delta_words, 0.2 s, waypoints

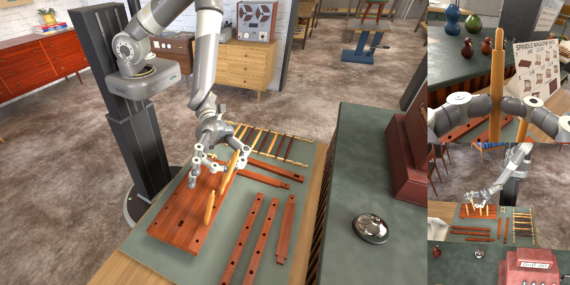R 20 419 395, 28 22 -93, -93 -17 -32, 7, tips 0 -19 157, 30 95 176, 0 12 159, -30 99 175. Base. Camera 1500, -3 64 77, 100 5 0

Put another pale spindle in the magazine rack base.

R left 20 down 37 away 5 tipnear 5 cw 7 tipright 2 close 7t500506497i500500500m500490495r500500500 B500500500
